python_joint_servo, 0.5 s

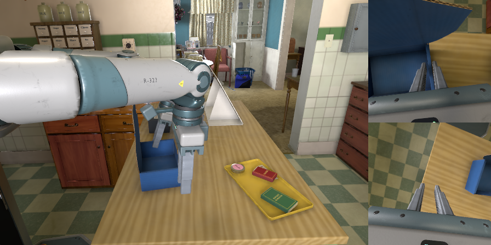R joints 101 49 -106 87 101 -85 35, 647 -369 168, -6 3 -100, -2 100 3, 29. L joints 85 16 -98 78 103 -91 -117, 588 54 67, -34 5 -94, -2 100 6, 18. Torso joints 752. Base. Camera 585 -827 523, 13 91 -39, 99 -16 -3
right.servo_j([1.768, 0.862, -1.855, 1.517, 1.763, -1.480, 0.604])
right.gripper.move(0.029)
left.servo_j([1.476, 0.272, -1.705, 1.356, 1.795, -1.596, -2.038])
left.gripper.move(0.018)
torso.move(0.752)
base.move(0.000, 0.000, 0.000)

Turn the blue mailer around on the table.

right.servo_j([1.780, 0.900, -1.854, 1.548, 1.702, -1.454, 0.611])
left.servo_j([1.468, 0.318, -1.691, 1.406, 1.807, -1.562, -1.904])
left.gripper.move(0.012)
